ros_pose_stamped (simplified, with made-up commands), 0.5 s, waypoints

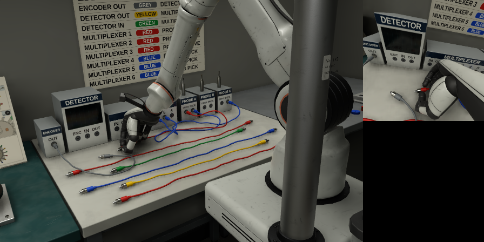R 672 211 -2, 8 40 -91, 98 -17 0, 9, tips 25 43 154, 25 85 156, 9 62 105, -14 57 94, -30 56 84. Base. Camera -376 525 482, 83 -44 -34, -48 -88 -4
pose: {position: {x: 0.6723, y: 0.2108, z: -0.0024}, orientation: {x: -0.749, y: -0.629, z: -0.163, w: 0.134}}
gripper: {position: 0.0088}
thumb: {thumb_x: 0.0251, thumb_y: 0.0432, thumb_z: 0.1540}
index: {index_x: 0.0253, index_y: 0.0848, index_z: 0.1563}
middle: {middle_x: 0.0092, middle_y: 0.0619, middle_z: 0.1050}
ring: {ring_x: -0.0139, ring_y: 0.0569, ring_z: 0.0937}
little: {little_x: -0.0303, little_y: 0.0560, little_z: 0.0842}
base: {forward: 0.0000, left: 0.0000, turn_left: 0.000}

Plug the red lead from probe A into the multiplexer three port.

pose: {position: {x: 0.6723, y: 0.2108, z: -0.0044}, orientation: {x: -0.747, y: -0.631, z: -0.160, w: 0.133}}
gripper: {position: 0.0001}
thumb: {thumb_x: 0.0243, thumb_y: 0.0499, thumb_z: 0.1547}
index: {index_x: 0.0267, index_y: 0.0760, index_z: 0.1568}
middle: {middle_x: 0.0091, middle_y: 0.0620, middle_z: 0.1045}
ring: {ring_x: -0.0141, ring_y: 0.0559, ring_z: 0.0924}
little: {little_x: -0.0302, little_y: 0.0565, little_z: 0.0833}
